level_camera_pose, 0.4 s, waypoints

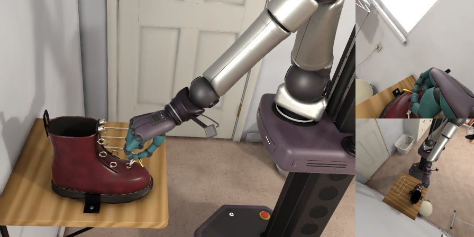R -43 594 635, -35 93 -8, -80 -34 -49, 0, tips 17 37 106, 20 52 107, 7 44 65, -10 41 58, -22 40 52. Base. Camera 748, 6 59 81, 99 -11 0
R489649409465593492420466451000t500500500i500500500m500500500r500500500l500500500 B500500500

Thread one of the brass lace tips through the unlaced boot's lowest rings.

R482649416437575480423436506000t500504499i500496498m500501499r500501499
